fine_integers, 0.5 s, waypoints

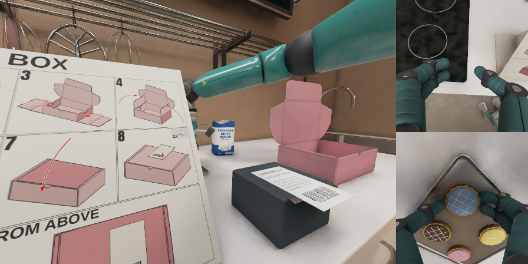R 501 -361 924, 0 1 -100, -41 91 1, 53, tips 0 -35 138, 12 35 140, -12 35 140. L 440 329 1080, 61 -23 -76, -34 -94 1, 38, tips 0 28 145, 12 -27 146, -12 -27 147. Base. Head -46 8. Camera 171 -66 1097, 69 -71 -14, -72 -70 0
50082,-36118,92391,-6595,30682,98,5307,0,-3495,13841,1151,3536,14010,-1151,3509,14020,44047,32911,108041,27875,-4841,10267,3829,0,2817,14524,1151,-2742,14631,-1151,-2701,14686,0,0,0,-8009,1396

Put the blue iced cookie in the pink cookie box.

49978,-36143,96273,-6369,30814,216,4720,0,-3182,13809,1152,3273,13982,-1152,3290,13922,44139,32805,108175,27895,-4843,10288,3795,0,2754,14524,1152,-2756,14624,-1151,-2762,14669,17,14,-1,-8002,1398
